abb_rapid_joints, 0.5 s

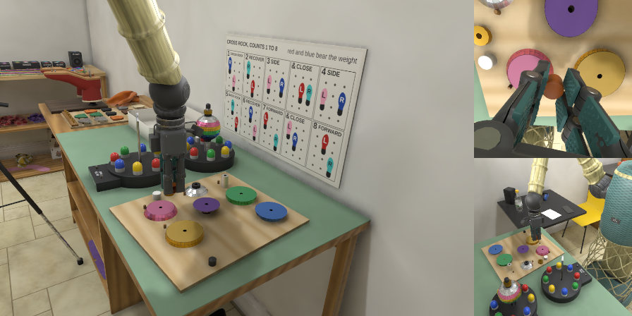R joints 153 21 7 124 -40 -36 52, 606 -273 928, 1 0 -100, -36 -93 0, 20. Torso joints 567. Camera 214 -872 1305, 66 64 -39, 71 -70 5
MoveAbsJ [152.5,21.4,7.1,123.5,-40.0,-36.2,51.7], vmax, fine, tool0;
g_MoveTo 19.6;
Set_torso [567.5];

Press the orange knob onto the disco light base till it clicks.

MoveAbsJ [153.2,12.7,17.4,129.3,-36.7,-32.6,59.1], vmax, fine, tool0;
g_MoveTo 1.6;
